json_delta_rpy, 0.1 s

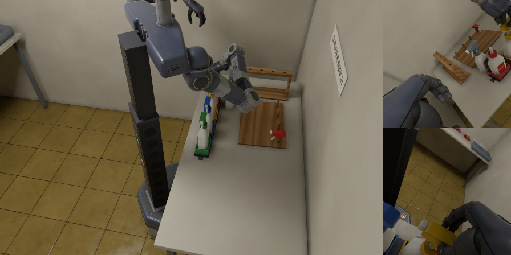R 295 88 266, -5 -4 -100, -76 65 1, 20, tips 14 30 124, 24 64 125, 6 65 125, -10 43 56, -22 42 51. L 381 498 415, 0 1 -100, -65 76 0, 49, tips 15 -15 124, 23 -78 126, 6 -79 125, -10 -40 66, -22 -40 59. Base. Camera -326 -1173 1331, 26 66 -71, 92 -39 -3

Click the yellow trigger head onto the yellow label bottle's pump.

{"right": {"position": {"x": 0.2, "y": -0.6, "z": -4.9}, "rotation": {"roll": -0.1, "pitch": -0.4, "yaw": -0.6}, "grip": 0.05}}
